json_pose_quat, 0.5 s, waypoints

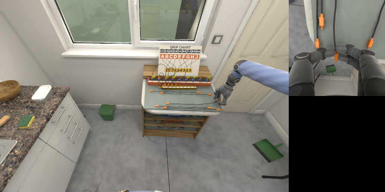R 852 -631 886, 1 0 -100, 100 1 1, 3, tips 0 -16 158, 15 6 160, -15 14 160. Base. Camera 138 -8 1711, 68 2 -73, 2 -100 -1
{"arm": {"position": [0.852, -0.631, 0.886], "rotation": [0.002, 0.704, 0.710, 0.005], "gripper": 0.003, "thumb": [0.000, -0.016, 0.158], "index": [0.015, 0.006, 0.160], "middle": [-0.015, 0.014, 0.160]}, "base": [0.000, 0.000, 0.000]}

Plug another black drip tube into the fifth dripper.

{"arm": {"position": [0.860, -0.622, 0.891], "rotation": [0.003, 0.719, 0.694, 0.032], "gripper": 0.000, "thumb": [0.000, -0.011, 0.156], "index": [0.015, 0.004, 0.159], "middle": [-0.015, 0.009, 0.158]}}
